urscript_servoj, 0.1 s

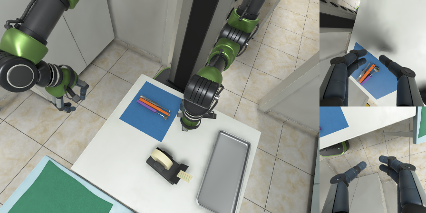R joints -13 71 3 10 -111 17, 683 -62 139, 2 -1 -100, 100 -5 2, 29, tips 0 -23 145, 12 22 146, -12 22 146. L joints 6 3 105 -6 -96 -154, 448 245 55, -37 -24 -90, 75 49 -44, 28, tips 0 23 145, 12 -22 146, -12 -22 146. Torso joints 708. Base. Camera 749 303 669, -39 -23 -89, -61 79 7
servoj([-0.2321, 1.2313, 0.0486, 0.1817, -1.9290, 0.2934]) # right
rq_move(197) # right
set_thumb([0.000, -0.023, 0.145]) # right
set_index([0.012, 0.022, 0.146]) # right
set_middle([-0.012, 0.022, 0.146]) # right
servoj([0.1089, 0.0556, 1.8337, -0.1086, -1.6693, -2.6904]) # left
rq_move(199) # left
set_thumb([0.000, 0.023, 0.145]) # left
set_index([0.012, -0.022, 0.146]) # left
set_middle([-0.012, -0.022, 0.146]) # left
set_torso([0.708])
set_base([0.000, 0.000, 0.0000])

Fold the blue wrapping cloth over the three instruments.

servoj([-0.2400, 1.2399, 0.0185, 0.2826, -1.8168, 0.5192]) # right
set_thumb([0.000, -0.024, 0.145]) # right
servoj([0.1124, 0.0167, 1.8932, -0.1740, -1.7028, -2.4499]) # left
rq_move(191) # left
set_thumb([0.000, 0.025, 0.145]) # left
set_index([0.012, -0.024, 0.146]) # left
set_middle([-0.012, -0.024, 0.146]) # left
set_base([0.000, 0.000, 0.0001])
